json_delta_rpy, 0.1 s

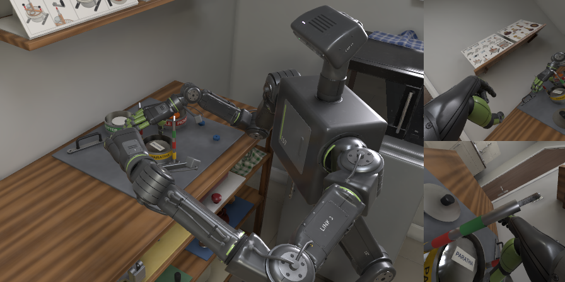R 456 -414 105, 48 -18 -86, 80 49 35, 96, tips 15 -28 114, 21 121 114, 4 122 115, -13 122 112, -28 116 93. L 541 11 343, 18 -68 -71, -19 68 -71, 23, tips 15 -20 125, 15 -74 125, 6 -43 74, -9 -40 66, -21 -39 60. Base. Camera 571 844 933, -23 -80 -56, -97 25 5

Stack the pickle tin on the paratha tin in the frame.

{"right": {"position": {"x": 0.3, "y": 0.6, "z": 6.7}}}
